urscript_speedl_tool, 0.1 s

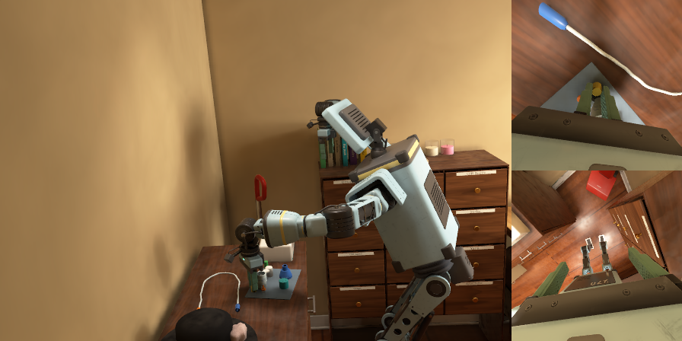R 285 516 2173, 0 100 0, 43 0 91, 110. L -88 809 1525, 0 100 0, -37 0 93, 17. Base. Camera 837, -2 25 97, 100 10 0

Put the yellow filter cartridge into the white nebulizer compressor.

speedl(in_tool([0.000, 0.000, 0.000, 0.00, 0.00, 0.00]), a=5) # right
rq_move(0) # right
speedl(in_tool([-0.001, 0.002, -0.108, 0.00, 0.00, 0.00]), a=5) # left
rq_move(222) # left
set_base([0.000, 0.000, 0.00])
